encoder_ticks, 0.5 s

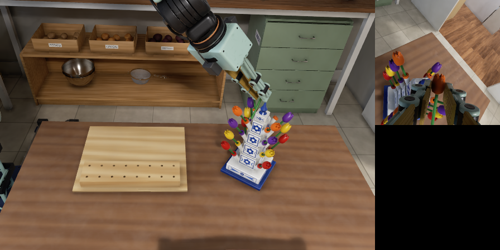R joints 22 47 88 70 23 53, 1059 -286 352, 66 13 -74, 55 -75 36, 23. Torso joints 268. Base. Camera 792 -1002 870, 8 74 -66, 100 -6 5
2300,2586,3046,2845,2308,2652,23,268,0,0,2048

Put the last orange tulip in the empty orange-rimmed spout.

2252,2671,2943,3129,2281,2785,17,268,0,0,2048
